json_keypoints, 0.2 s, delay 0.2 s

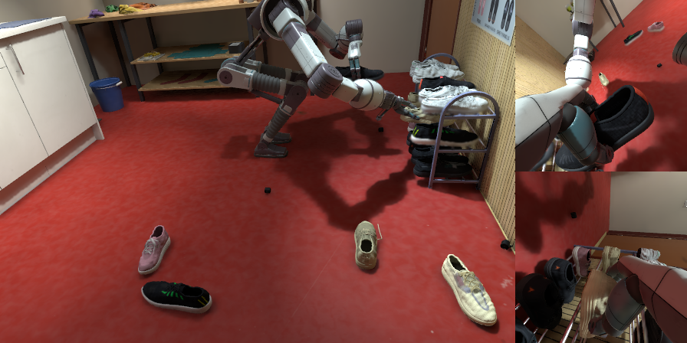R 832 -180 292, 85 1 -52, -1 100 0, 66, tips 21 14 153, 31 103 155, 6 97 154. L 521 -63 494, 15 1 -99, -1 100 1, 66, tips 21 -15 153, 30 -99 154, 6 -102 155. Base. Camera 446 -2107 1109, -23 83 -51, 97 20 -11
{"right": {"points": [729.5, -180.7, 355.0, 832.0, -222.8, 291.8, 831.4, -136.6, 292.2], "thumb": [21.3, 13.5, 153.5], "index": [30.5, 103.3, 154.9], "middle": [5.9, 96.9, 154.4]}, "left": {"points": [503.7, -64.0, 612.3, 520.9, -20.2, 493.8, 521.5, -106.1, 493.3], "thumb": [21.2, -14.5, 153.0], "index": [29.5, -99.4, 154.4], "middle": [6.2, -102.2, 154.7]}, "base": [0.0, 0.0, 0.000]}

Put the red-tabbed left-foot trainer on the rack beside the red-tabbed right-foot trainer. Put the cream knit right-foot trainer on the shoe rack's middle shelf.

{"right": {"points": [787.2, -180.9, 351.3, 888.0, -215.3, 285.6, 887.4, -144.0, 286.0], "thumb": [22.3, 32.5, 151.5], "index": [29.5, 90.4, 153.9], "middle": [5.8, 91.9, 153.4]}, "left": {"points": [503.4, -63.8, 613.4, 520.7, -27.6, 494.8, 521.2, -98.6, 494.5], "thumb": [23.0, -41.3, 149.1], "index": [29.7, -81.8, 151.7], "middle": [6.7, -93.0, 153.3]}}
